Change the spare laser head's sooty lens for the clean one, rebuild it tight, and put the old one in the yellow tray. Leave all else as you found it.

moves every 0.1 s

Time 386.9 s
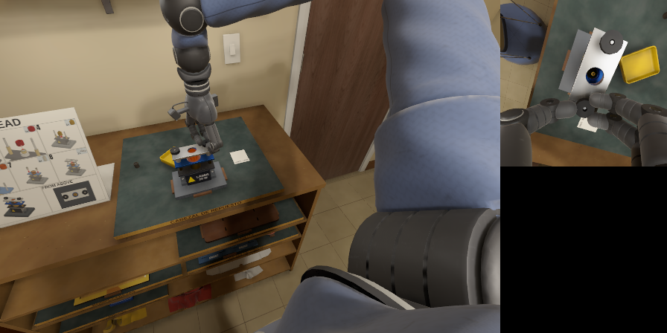C545 R468604375497600504441495581015t500479658i515517659m485516659e574491384

R500500499500495500500t500498500i500502500m500502500e501493496
R500501498500480500500t500497500i500504500m500504500e503497497
R500500498499463499500t500496500i500505500m500505500
R500498499499455499500e503499499
R499497499500454499500t500499500m500503500
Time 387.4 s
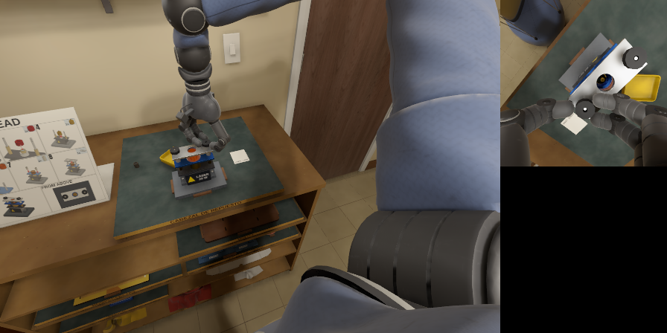C545 R468604375497600502411497545025t500475658i515522659m485521659e574488382

R499498498500454499500m500503500e501496498
R499499498500453499500i500501500
R500498499500453499500
R500498500500452499500i500501501e498495498
R499498500500452499500
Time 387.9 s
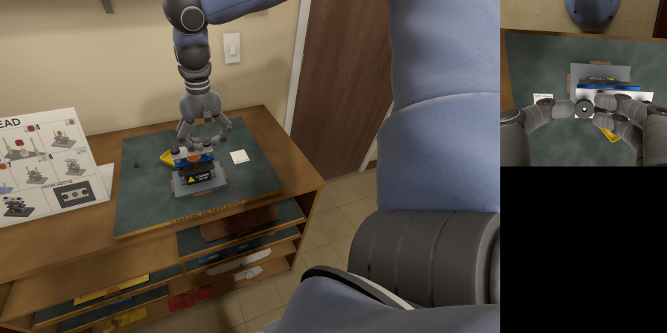C545 R468604376498600500408498460027t500475658i515523659m485524660e573485381

R498497498501452499500
R500498498501454499500
R500499499501454499500
R499499499500453500500
R499499498500453500500
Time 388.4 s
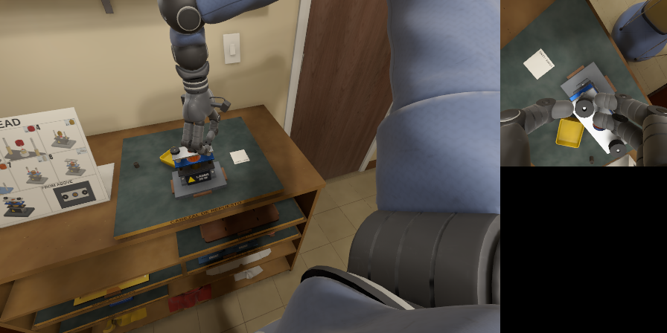C545 R468603376499600500473500404027t500475658i515524660m485524660e571484380

R500499498500452500500e500497498
R499498498501452500500
R499498498501452500500e499495497
R500498498500452500500
R500499499500453500500e500496498
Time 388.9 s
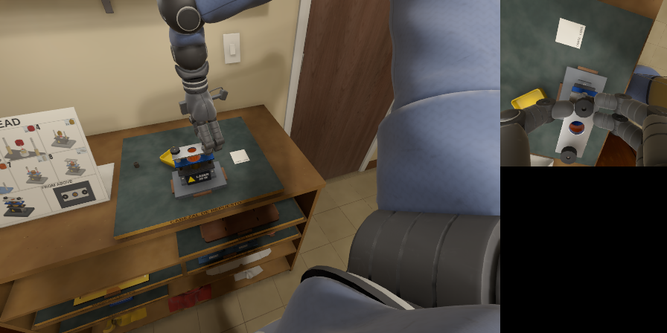C545 R468603376499600500552500415027t500475658i515524660m485524660e571481379

R499499499500452500500
R499498498500452500500e499496498
R500499498500452500500
R500499498501452500500e500495497
R499498498501453500500
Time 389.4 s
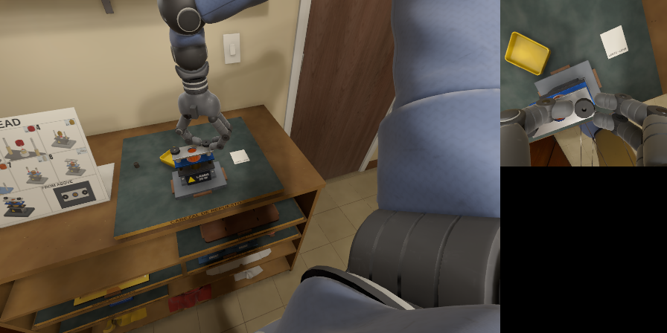C545 R468604375499600500600501497027t500475658i515524660m485524660e569477377

R499498498500452500500e499495497
R500499498500452500500
R500499498500452500500e501496497
R500498498500452500500
R500498499500452500500e500495497
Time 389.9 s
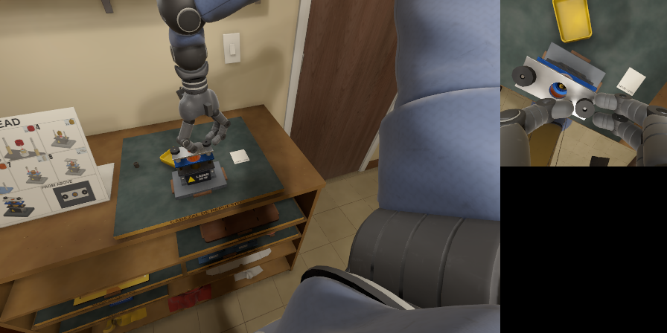C545 R468603375499600500565500576027t500475658i515524660m485524660e568474375

R500499498500452500500
R500499498500452500500e499494497
R501499499500452500500
R500498499500463500500
R500498498500483500500
